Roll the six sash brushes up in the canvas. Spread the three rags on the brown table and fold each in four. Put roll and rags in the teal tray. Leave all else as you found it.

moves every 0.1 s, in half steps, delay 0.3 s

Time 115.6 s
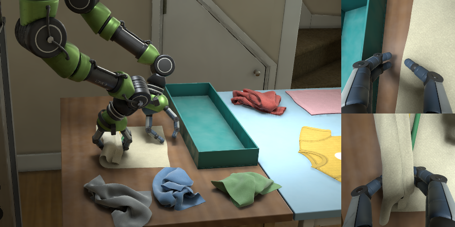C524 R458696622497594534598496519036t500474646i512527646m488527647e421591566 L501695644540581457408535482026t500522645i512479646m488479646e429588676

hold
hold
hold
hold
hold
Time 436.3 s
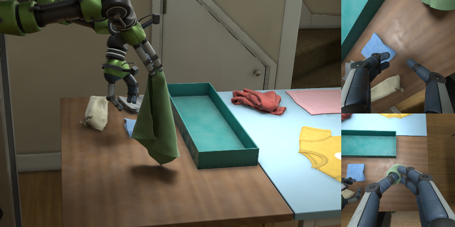C524 R490619592551586508524495403000t500496646i512508648m488504647e380580569 L467666642525597504440519422036t500527645i512474647m488474646e386589686

R497500504513522507500m500488495
R499500503510518506500
R498500501506510503500
hold
hold
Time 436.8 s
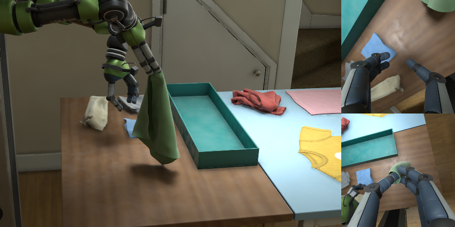C524 R490620593547588509507506400000t500496646i512508648m488504647e379579569 L467666642525597504440519422036t500527645i512474647m488474646e386589686

hold
R500500500
hold
hold
hold
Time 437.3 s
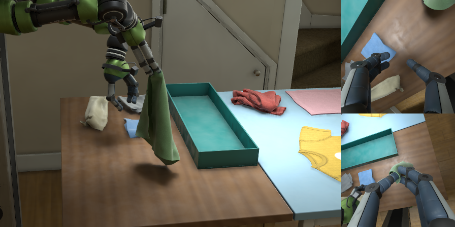C524 R489620593546588509504508400000t500496646i512508648m488504647e378579569 L467666642525597504440519422036t500527645i512474647m488474646e386589686

hold
hold
hold
hold
hold
